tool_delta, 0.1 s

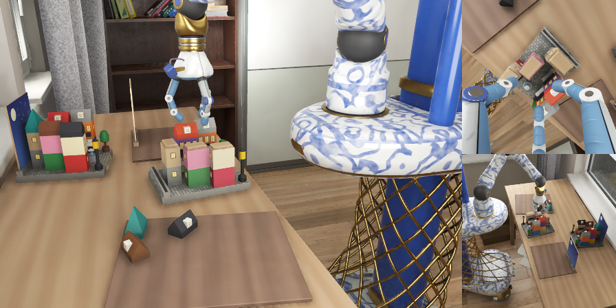R -88 265 914, -1 100 -3, -56 2 83, 57, tips 0 -45 146, 28 16 147, -28 16 146. Base. Camera 447, 0 37 93, 100 1 0

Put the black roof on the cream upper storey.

R537455509500499487499t500500500i500500500m501500500 B500500500
